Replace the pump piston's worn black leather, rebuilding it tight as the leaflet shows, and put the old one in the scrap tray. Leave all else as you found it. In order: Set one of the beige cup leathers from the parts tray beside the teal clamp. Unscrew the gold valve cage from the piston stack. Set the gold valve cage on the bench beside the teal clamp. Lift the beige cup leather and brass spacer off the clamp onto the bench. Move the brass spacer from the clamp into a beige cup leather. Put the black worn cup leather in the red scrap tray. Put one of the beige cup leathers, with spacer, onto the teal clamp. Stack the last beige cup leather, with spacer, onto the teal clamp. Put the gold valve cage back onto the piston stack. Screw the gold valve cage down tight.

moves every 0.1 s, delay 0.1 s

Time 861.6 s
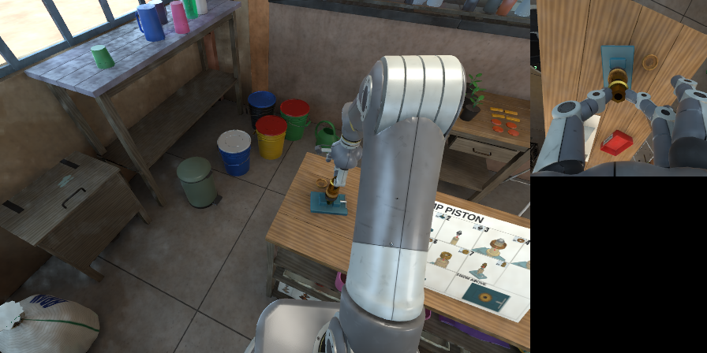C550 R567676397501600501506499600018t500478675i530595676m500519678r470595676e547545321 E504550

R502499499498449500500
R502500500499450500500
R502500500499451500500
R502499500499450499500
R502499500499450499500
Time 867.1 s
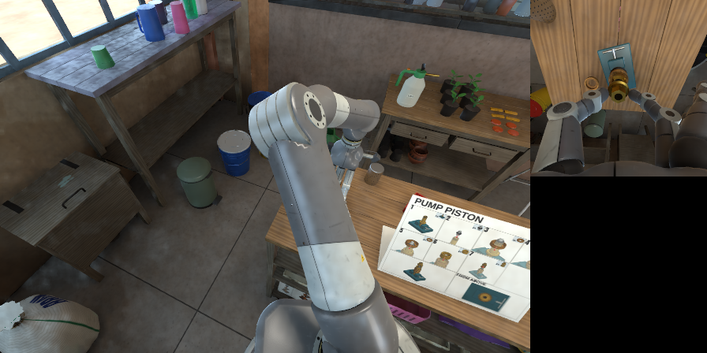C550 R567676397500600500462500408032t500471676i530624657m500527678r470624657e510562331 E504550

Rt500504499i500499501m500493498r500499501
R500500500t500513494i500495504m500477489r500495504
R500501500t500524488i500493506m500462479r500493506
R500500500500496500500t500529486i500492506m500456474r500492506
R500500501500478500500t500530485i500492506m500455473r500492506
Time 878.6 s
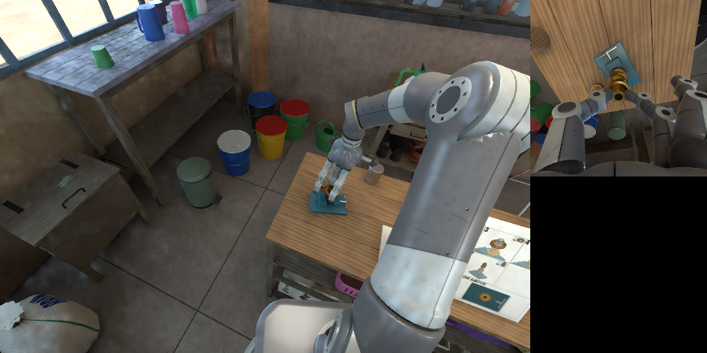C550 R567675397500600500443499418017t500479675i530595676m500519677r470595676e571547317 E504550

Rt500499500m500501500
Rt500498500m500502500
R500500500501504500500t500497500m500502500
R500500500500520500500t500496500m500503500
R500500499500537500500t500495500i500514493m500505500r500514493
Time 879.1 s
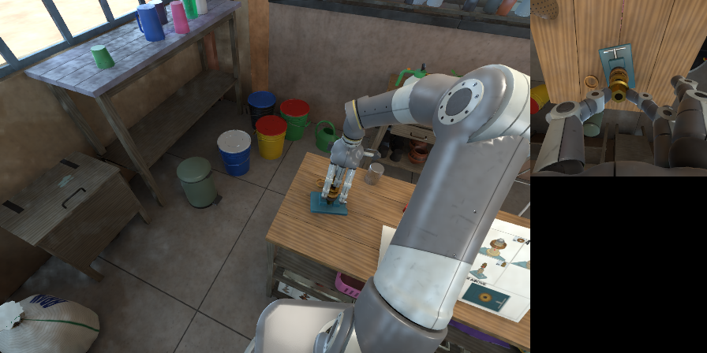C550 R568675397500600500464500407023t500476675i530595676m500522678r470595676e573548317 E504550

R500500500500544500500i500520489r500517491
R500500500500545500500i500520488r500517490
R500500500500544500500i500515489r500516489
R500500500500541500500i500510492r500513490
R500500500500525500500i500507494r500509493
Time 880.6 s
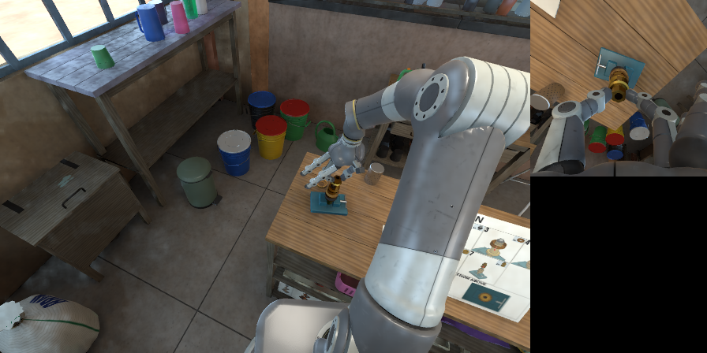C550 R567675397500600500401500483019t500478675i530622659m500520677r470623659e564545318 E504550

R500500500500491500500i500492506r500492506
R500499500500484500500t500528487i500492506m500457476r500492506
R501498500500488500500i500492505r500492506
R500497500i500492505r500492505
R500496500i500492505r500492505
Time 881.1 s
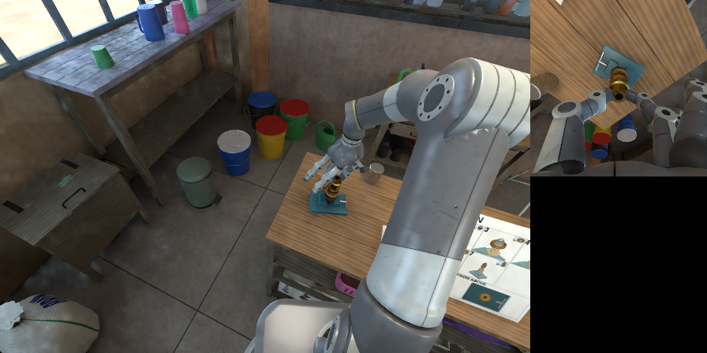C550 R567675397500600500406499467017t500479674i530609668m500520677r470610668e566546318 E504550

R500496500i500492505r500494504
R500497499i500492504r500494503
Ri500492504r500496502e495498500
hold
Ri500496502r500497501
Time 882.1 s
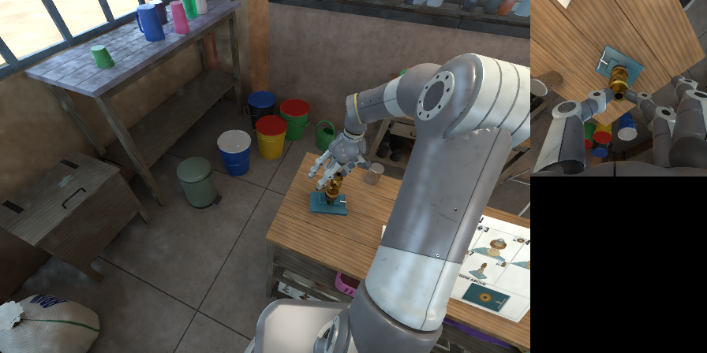C550 R567668396500600500405500469017t500479674i530595676m500519677r470595676e564543315 E504550

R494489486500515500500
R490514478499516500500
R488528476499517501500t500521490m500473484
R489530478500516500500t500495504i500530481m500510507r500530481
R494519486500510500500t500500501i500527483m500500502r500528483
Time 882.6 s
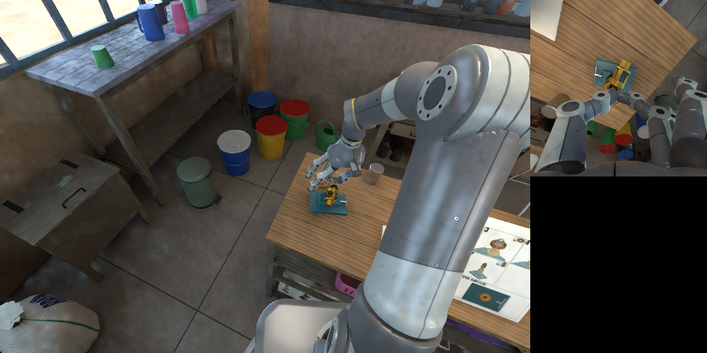C550 R563670387500600500400500499000t500488672i530596676m500505672r470596675e560538310 E504550

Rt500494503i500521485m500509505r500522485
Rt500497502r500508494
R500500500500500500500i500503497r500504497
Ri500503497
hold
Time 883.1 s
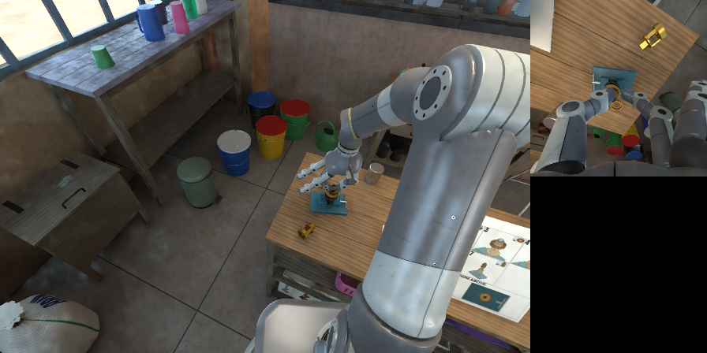C550 R562673385500600500400500505008t500483676i530619662m500514678r470625657e558538311 E504550

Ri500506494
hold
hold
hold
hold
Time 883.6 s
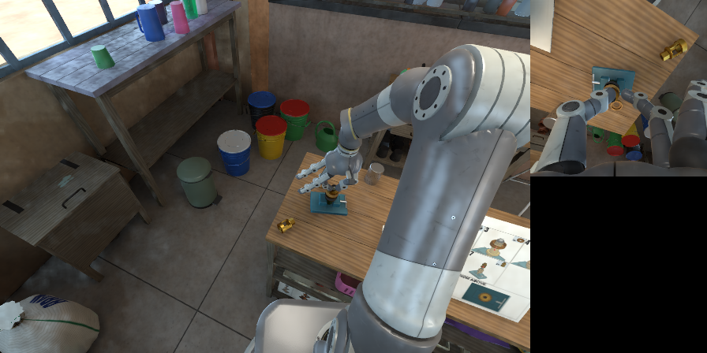C550 R562673385500600500400500504008t500483676i530619662m500514678r470625657e559538311 E504550

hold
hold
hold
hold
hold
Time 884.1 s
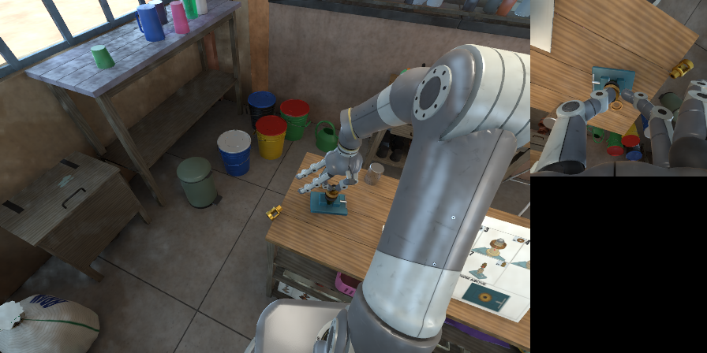C550 R562673385500600500400500504008t500483676i530619662m500514678r470625657e558538311 E504550

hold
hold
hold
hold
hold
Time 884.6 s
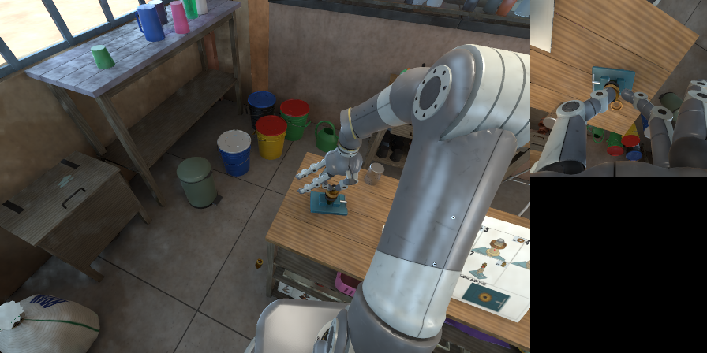C550 R562673385500600500400500504008t500483676i530619662m500514678r470625657e558538311 E504550

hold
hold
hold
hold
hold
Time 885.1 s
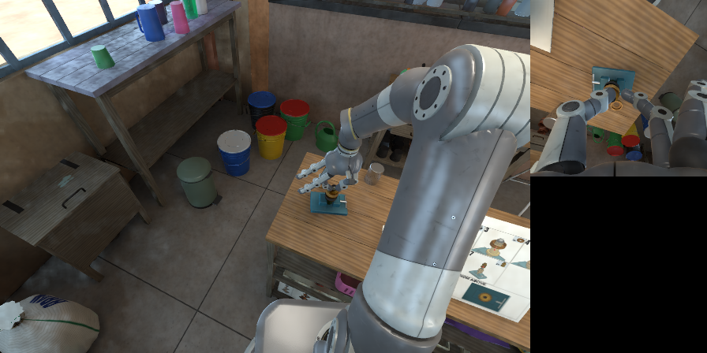C550 R562673385500600500400500504008t500483676i530619662m500514678r470625657e558538311 E504550

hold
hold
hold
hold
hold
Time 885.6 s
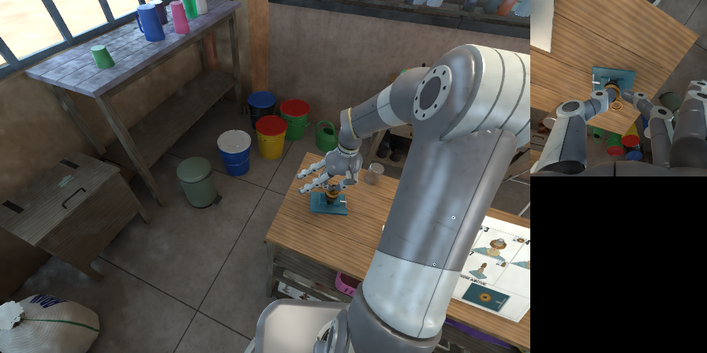C550 R562673385500600500400500504008t500483676i530619662m500514678r470625657e558538311 E504550

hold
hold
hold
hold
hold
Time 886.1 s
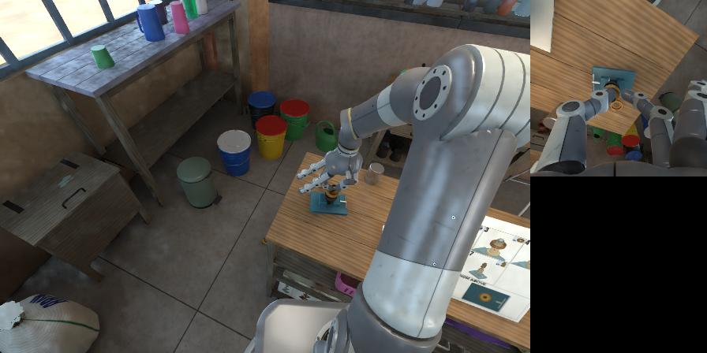C550 R562673385500600500400500504008t500483676i530619662m500514678r470625657e558538311 E504550

hold
B499500504
B498500512
B497500522
R499500500 B496500530
R499500500 B495500537
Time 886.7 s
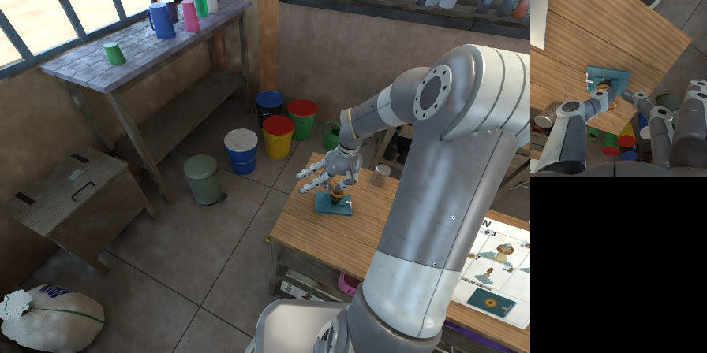C550 R562673385500600500400500504008t500483676i530619662m500514678r470625657e559539311 E504550

B494500545
B493500552
R499500500 B492500558
B492499564
B491499570
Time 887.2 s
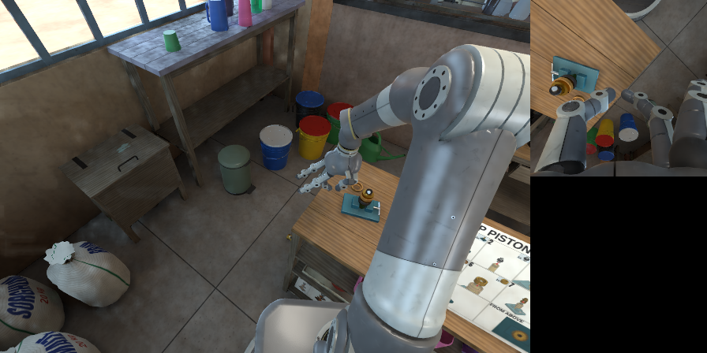C550 R562673385500600500400500504008t500483676i530619662m500514678r470625657e560539311 E504550

B490499573
R499499499 B490499576
B489499578
B489499580
B489499580
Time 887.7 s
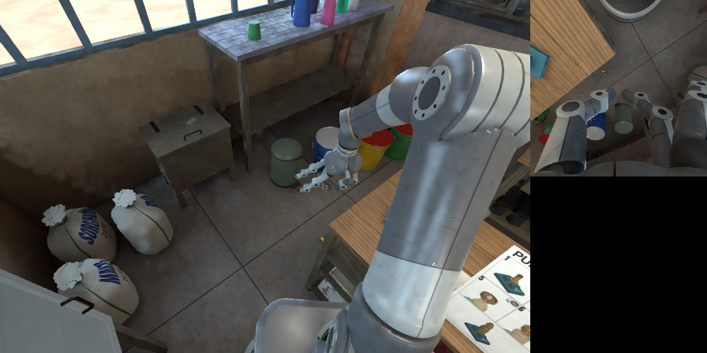C550 R561673385500600500400500504008t500483676i530619662m500514678r470625657e560538311 E504550

B489499580
B489499578
B490499576
B490499573
B491499569
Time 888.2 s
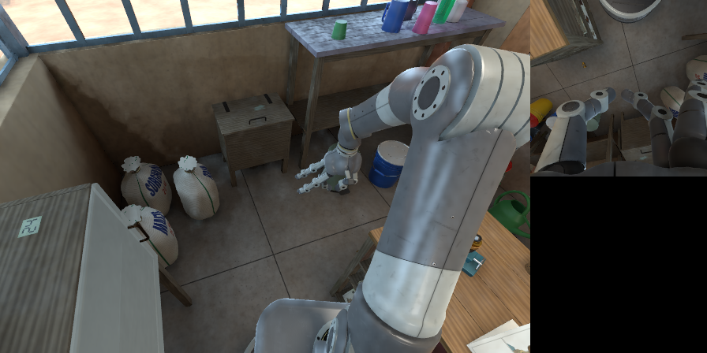C550 R561673385500600500400500504008t500483676i530619662m500514678r470625657e560538311 E504550

R501500500 B492499564
B492499558
B493499552
B494499545
B495499538
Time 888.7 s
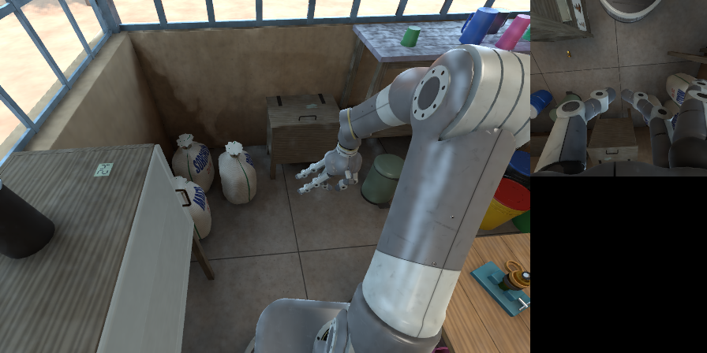C550 R561673385500600500400500504008t500483676i530619662m500514678r470625657e560539311 E504550

R501500500 B496499529
B497500521
B498500513
R501500500 B500500505
B505500501
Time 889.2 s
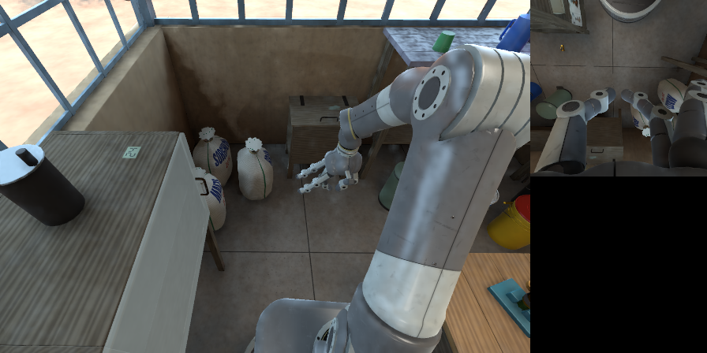C550 R562673385500600500400500504008t500483676i530619662m500514678r470625657e559538311 E504550

B512500500
B520500501
B528500501
B535500502
B541500502
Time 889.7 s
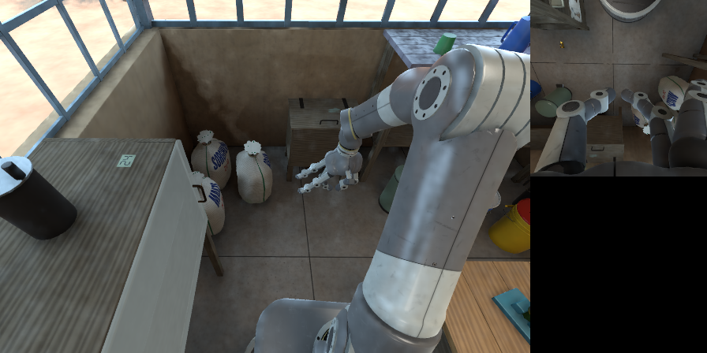C550 R562673385500600500400500504008t500483676i530619662m500514678r470625657e558538309 E504550

B548500501
B554500501
B558500500
B562500500
B565500499
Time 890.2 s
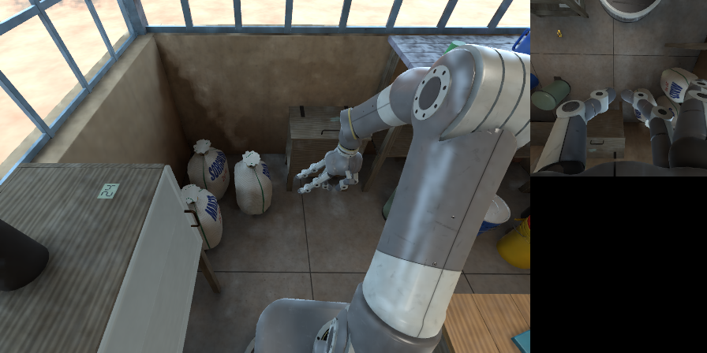C550 R562673385500600500400500504008t500483676i530619662m500514678r470625657e558538307 E504550

B567500499
B569500499
B570500499
B570500499
B568500499
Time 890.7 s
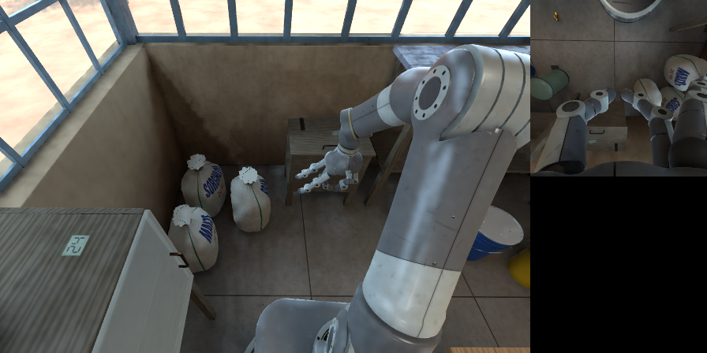C550 R562673385500600500400500504008t500483676i530619662m500514678r470625657e558538307 E504550

B566500499
B563500499
B559500499
B553500500
B548500500
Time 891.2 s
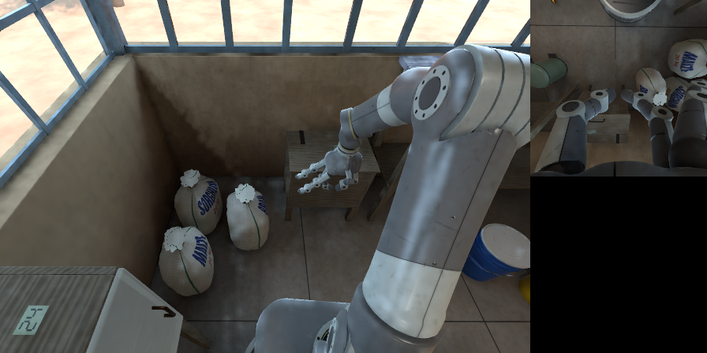C550 R562673385500600500400500504008t500483676i530619662m500514678r470625657e558539307 E504550

B543500499
B536500499
B529500500
B521500500
B513500500
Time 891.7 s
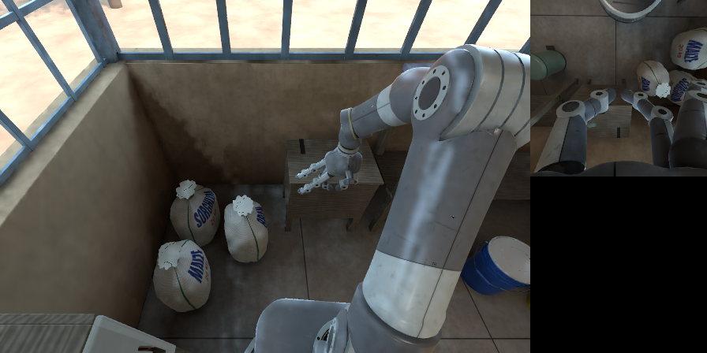C550 R562673385500600500400500504008t500483676i530619662m500514678r470625657e558539309 E504550

B506500499
B502500496
B502500491
B504500485
B506500479
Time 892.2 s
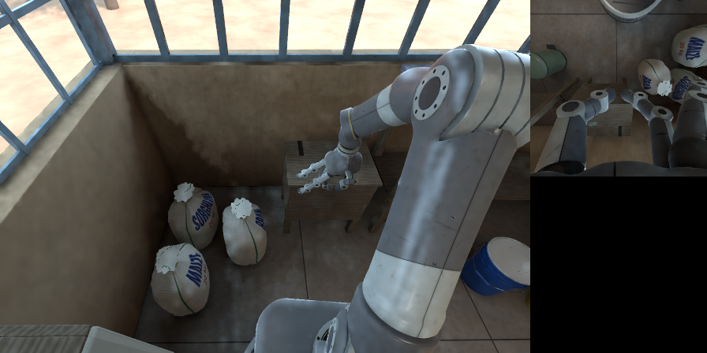C550 R562673385500600500400500504008t500483676i530619662m500514678r470625657e558539311 E504550

R501500500 B508500473
B510500468
R501500500 B511499463
B513499458
B515499453
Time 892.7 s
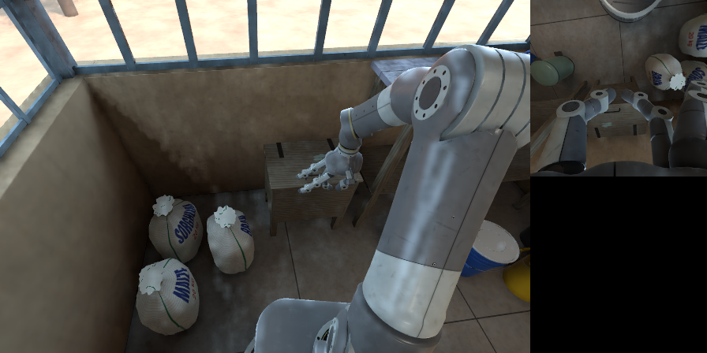C550 R562673385500600500400500504008t500483676i530619662m500514678r470625657e557538310 E504550

R501500500 B517499448
B518499444
B519499440
B520499436
B522498431
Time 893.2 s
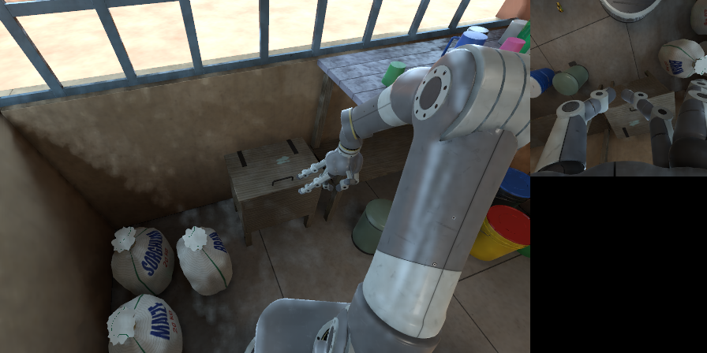C550 R562673385500600500400500504008t500483676i530619662m500514678r470625657e557538310 E504550

B523498428
B523498427
B524498425
B525498422
B525498420
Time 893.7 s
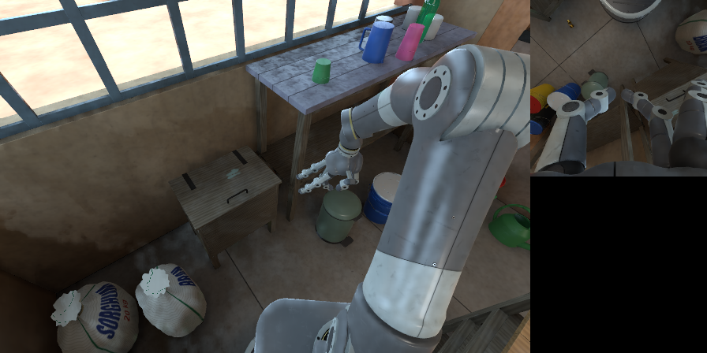C550 R562673385500600500400500504008t500483676i530619662m500514678r470625657e557539310 E504550

R501500500 B526498418
B526498417
R501500500 B526497417
B526497418
B526498420
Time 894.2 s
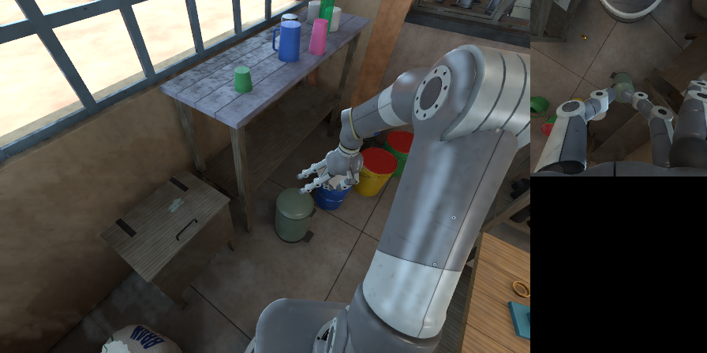C550 R563673385500600500400500504008t500483676i530619662m500514678r470625657e557538310 E504550

B525498421
B525497420
B525497421
B524498426
R499500500 B523498429
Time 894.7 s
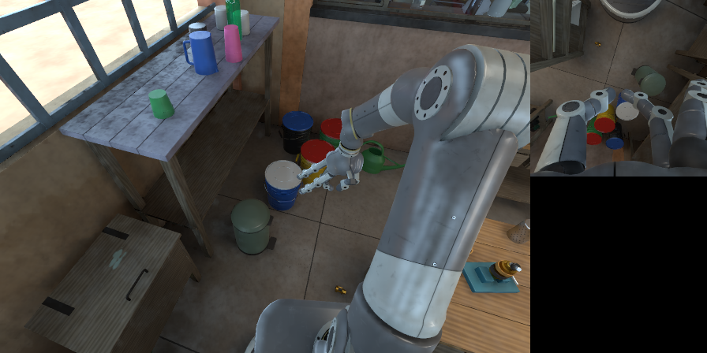C550 R562673385500600500400500504008t500483676i530619662m500514678r470625657e557539310 E504550

B522498430
B520498433
B519498437
B518498441
B517498446
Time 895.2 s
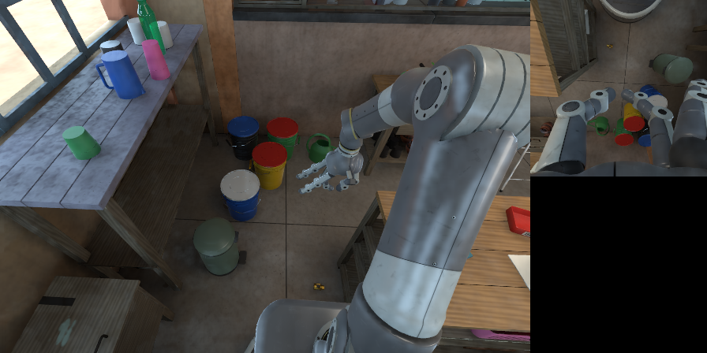C550 R562673385500600500400500504008t500483676i530619662m500514678r470625657e557539310 E504550

B516498451
B514498455
R499500500 B512498461
B510498466
B509498472
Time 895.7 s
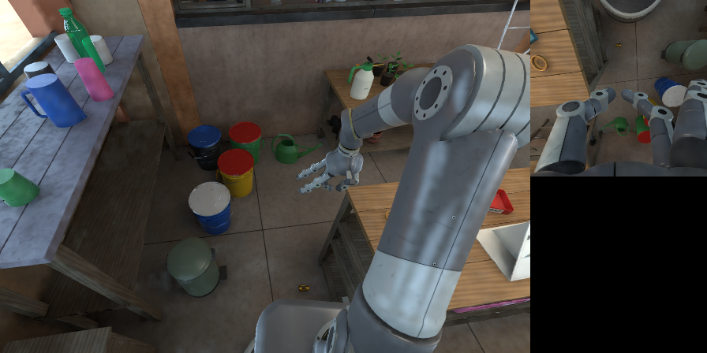C550 R562673385500600500400500504008t500483676i530619662m500514678r470625657e558539310 E504550

B507498477
B505499483
R498499499 B503499488
B501499492
hold
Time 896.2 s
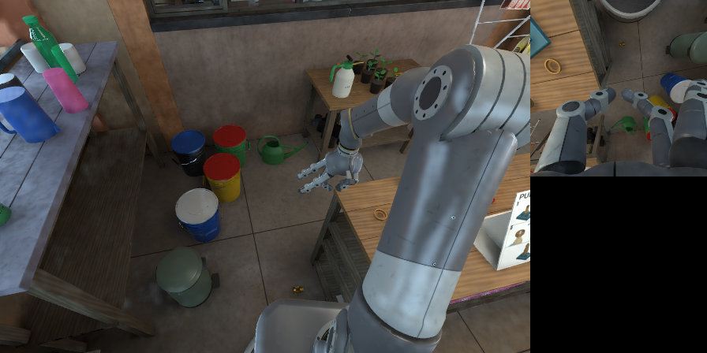C550 R562673385500600500400500504008t500483676i530619662m500514678r470625657e558539311 E504550

hold
R501500500
hold
hold
hold
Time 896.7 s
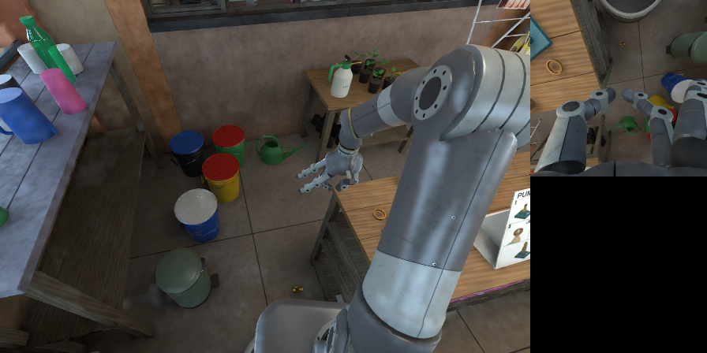C550 R562673385500600500400500504008t500483676i530619662m500514678r470625657e559538311 E504550

R495511496500504500500t500498500m500502500 B500500500
R490524491500508500500t500490500m500511500
R487537488500512500500t500485500m500516500
R485545486501515500500t500487500
R486549485501516500500
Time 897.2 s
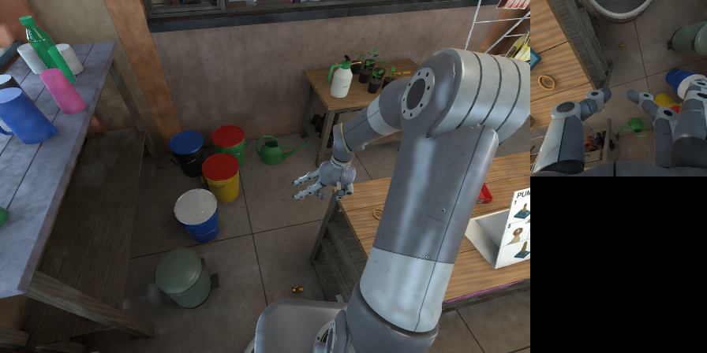C550 R558685381500600500402500519030t500473676i530619662m500526678r470625657e557541315 E504550

R488550486500516500500
R491552488500516500500
R494552490501516500500
R497552490501516500500
R499552491501516500500
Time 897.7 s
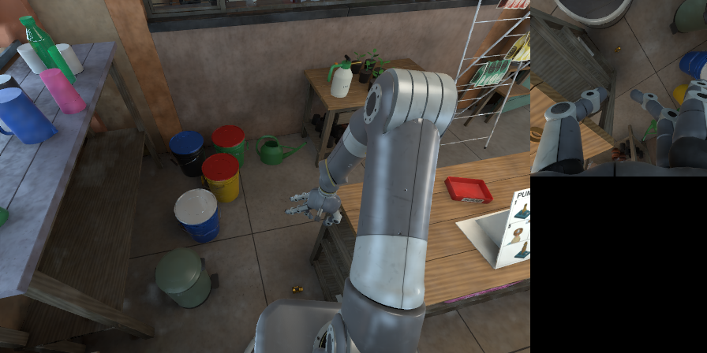C550 R552714374500600500413500549040t500467676i530619662m500531678r470625657e553554330 E504550

R501553493501516500500
R503553495501516500500
R504553495500516500500
R505553495501516500500
R504553495501516500500
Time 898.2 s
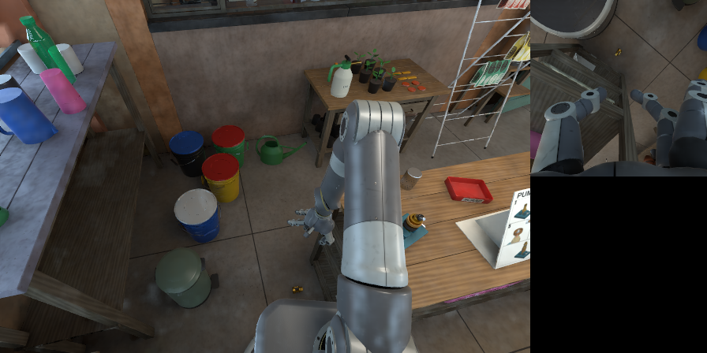C550 R554744371500600499432501573040t500467676i530619662m500531678r470625657e551576346 E504550

R504553494501516500500
R504553494501516500500
R505553495501516500500
R505553495501516500500
R504553494501516500500
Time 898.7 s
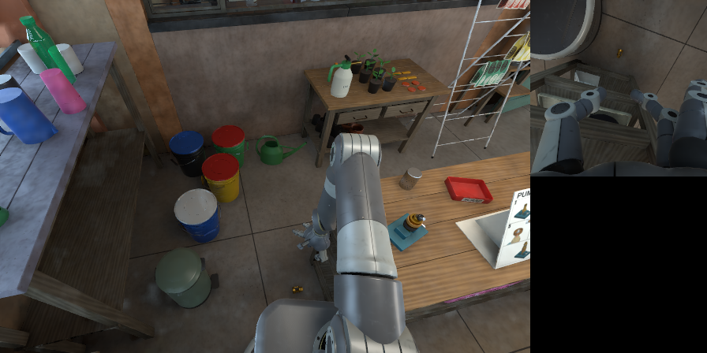C550 R556774368500600499458501591040t500467676i530619662m500531678r470625657e553604354 E504550

R504551495501515500500
R504546496501514500500
R503534496501511500500
R501522497501507500500
R500510499
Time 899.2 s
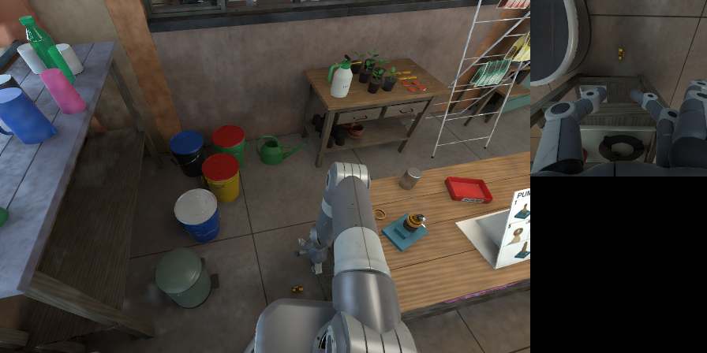C550 R558798365500600499483501598040t500467676i530619662m500531678r470625657e555629354 E504550

hold
hold
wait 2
R500502500
R501505500e501505500
R501508500
